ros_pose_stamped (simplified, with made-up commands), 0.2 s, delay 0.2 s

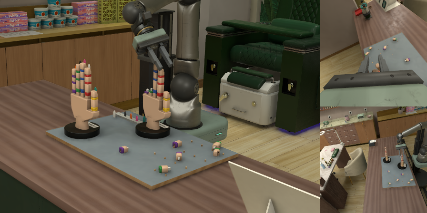R 279 -356 276, 75 -5 -65, -25 -94 -21, 27. Base. Camera 1485 -1541 670, -68 66 -30, 69 72 3
pose: {position: {x: 0.2788, y: -0.3561, z: 0.2757}, orientation: {x: -0.895, y: 0.160, z: -0.413, w: 0.046}}
gripper: {position: 0.0272}
base: {forward: 0.0000, left: 0.0000, turn_left: 0.000}

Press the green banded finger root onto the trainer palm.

pose: {position: {x: 0.3279, y: -0.3571, z: 0.2556}, orientation: {x: -0.918, y: 0.241, z: -0.301, w: 0.092}}
